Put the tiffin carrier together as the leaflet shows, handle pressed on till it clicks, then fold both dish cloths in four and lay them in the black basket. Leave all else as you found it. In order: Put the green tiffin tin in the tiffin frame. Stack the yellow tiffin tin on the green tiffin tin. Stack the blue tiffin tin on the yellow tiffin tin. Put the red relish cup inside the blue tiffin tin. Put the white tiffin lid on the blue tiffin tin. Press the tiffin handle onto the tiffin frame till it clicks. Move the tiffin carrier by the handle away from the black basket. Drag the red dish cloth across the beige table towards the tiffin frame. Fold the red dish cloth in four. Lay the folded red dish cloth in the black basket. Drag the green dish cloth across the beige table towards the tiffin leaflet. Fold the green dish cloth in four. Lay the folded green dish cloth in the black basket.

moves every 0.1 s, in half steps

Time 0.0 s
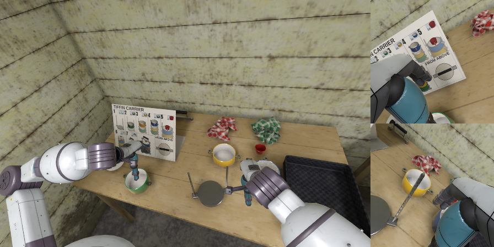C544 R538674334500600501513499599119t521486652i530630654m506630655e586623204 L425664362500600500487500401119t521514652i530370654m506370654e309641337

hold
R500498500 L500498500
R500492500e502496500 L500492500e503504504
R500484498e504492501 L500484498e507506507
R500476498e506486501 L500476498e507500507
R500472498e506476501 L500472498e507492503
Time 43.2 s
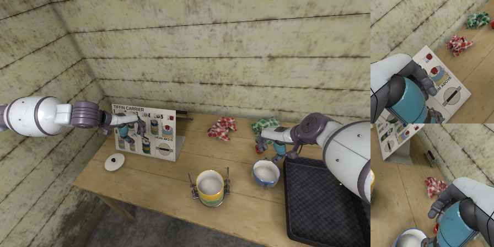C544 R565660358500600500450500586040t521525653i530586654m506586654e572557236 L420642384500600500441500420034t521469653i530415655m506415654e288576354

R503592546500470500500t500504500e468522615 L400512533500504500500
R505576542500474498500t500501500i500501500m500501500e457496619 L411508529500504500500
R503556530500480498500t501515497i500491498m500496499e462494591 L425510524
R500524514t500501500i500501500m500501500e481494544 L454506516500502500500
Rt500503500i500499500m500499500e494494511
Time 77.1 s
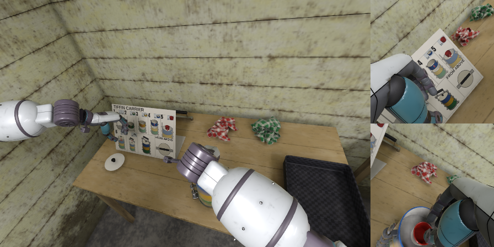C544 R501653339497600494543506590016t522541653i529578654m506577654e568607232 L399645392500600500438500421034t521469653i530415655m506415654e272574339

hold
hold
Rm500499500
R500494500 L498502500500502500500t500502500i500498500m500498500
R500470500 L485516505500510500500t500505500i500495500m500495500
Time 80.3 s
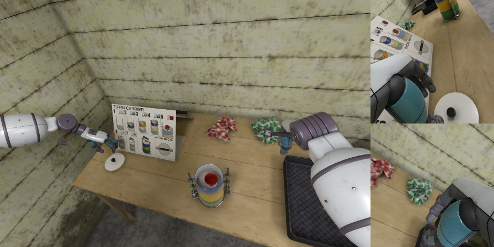C544 R577650356500600500538500593016t522540653i530576655m506576654e573597217 L360684402501600500400501495050t521477653i530407655m506407654e267578332

L500532488500500502500
L498562476
L498582478
L499576492500500500500e520518523
L500562498e520514523
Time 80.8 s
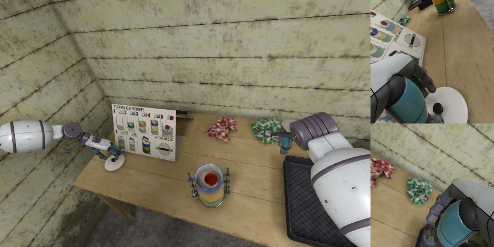C544 R577650356500600500538500593016t522540653i530576655m506576654e573597217 L360699399500600500400500495050t521477653i530407655m506407654e269582335

L500540500
L498520498
L500506500
hold
hold
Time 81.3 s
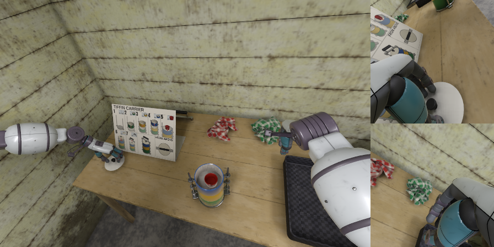C544 R577650356500600500538500593016t522540653i530576655m506576654e573596217 L360704399500600500400500495050t521477653i530407655m506407654e271583337

Lt500497500i500502500m500501501
Lt500494500i500505500m500504501
hold
Lt500495500i500505500m500505500
Lt500496500i500505500m500506500
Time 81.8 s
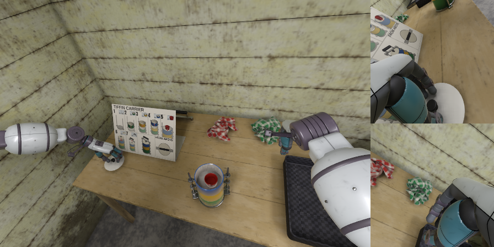C544 R577650356500600500538500593016t522540653i530576655m506576654e573597217 L360704399500600500400500495039t522471653i530413655m506410655e271583337

Lt500496500i500505500m500506500
Lt500496500i500505500m500506500
Lt500496500i500505500m500506500
Lt500496500i500505500m500506500
Lt500496500i500505500m500506500
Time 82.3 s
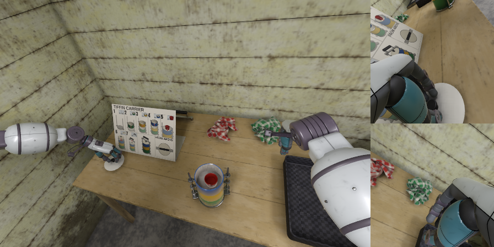C544 R577650356500600500538500593016t522540653i530576655m506576654e573597217 L360704399500600500400500495027t522466653i530419655m506419655e271583337

Lt500496500i500506500m500506500
Lt499500500i500506500m500506500
Li500506500m500506500
Li500507500m500506500
Li500507500m500506500
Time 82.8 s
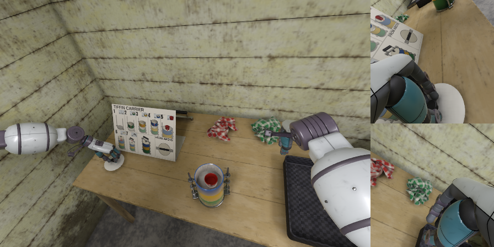C544 R577650356500600500538500593016t522540653i530576655m506576654e573597217 L360704399500600500400500495019t521466654i530427655m506428655e271583337

Li500508499m500506499
Lt500497499i500504499m500501499
Lt501486497i499508497m500503498
Lt502475493i499514494m500506497
Lt503467490i499519492m501509496
Lt503469490
Li499520492m501510496
